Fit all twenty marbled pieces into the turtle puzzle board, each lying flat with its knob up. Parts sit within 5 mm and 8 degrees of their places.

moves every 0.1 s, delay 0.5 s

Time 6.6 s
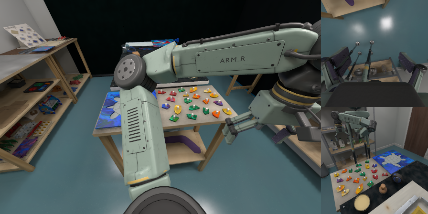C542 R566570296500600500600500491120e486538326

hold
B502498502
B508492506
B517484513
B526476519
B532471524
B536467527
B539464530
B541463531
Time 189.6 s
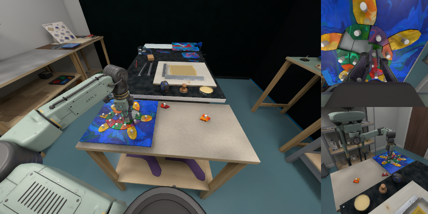C542 R460612354500600500501500400010e419564274

hold
hold
hold
hold
hold
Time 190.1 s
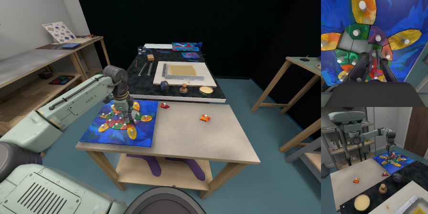C542 R460612354500600500501500400010e419564274

R500499500
R500497500e501495500
R500492500e501493499
R500487500e502492501
R502485501500500500506e502493502
R506486504e503494506
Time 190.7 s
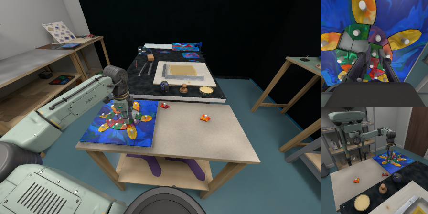C542 R460612354500600500501500400021e419564274

R515490510e507492515
R527493519e512492527
R539496528e518495539
R548498534e525495547
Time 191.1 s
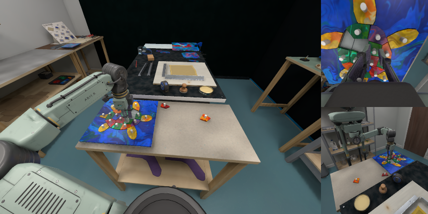C542 R460608354500600500502500400021e420561274

R553500537e531495550
R554500537e534496548
R551501536e536497544
R551501536e539499542
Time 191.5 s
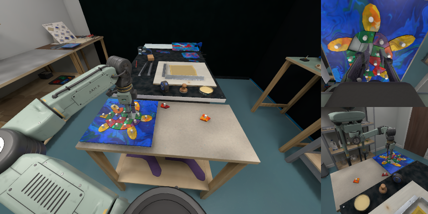C542 R468604360500600500501500400027e425558285

R543503530e535501534
R535504524e529502525
R523505516e520502516
R512504509
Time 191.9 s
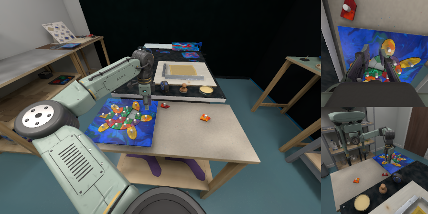C542 R490604376500600500501500400027e440556306

R504502504
hold
hold
hold
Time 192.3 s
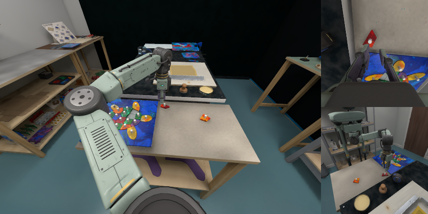C542 R508605387500600500501500400027e453557318

R500500500
hold
hold
hold
